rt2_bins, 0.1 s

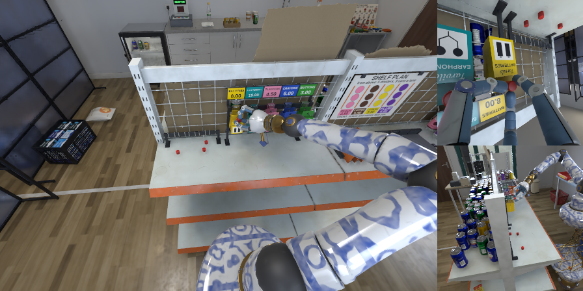R 596 -11 209, 73 54 -43, -27 80 54, 9, tips 0 -13 133, 13 6 152, -9 6 131. Base. Camera 19 142 682, 68 -8 -73, -11 -99 0

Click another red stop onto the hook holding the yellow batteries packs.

0 129 128 128 128 128 128 255 128 128 128 128 128 128 128 128 128 128 128 128
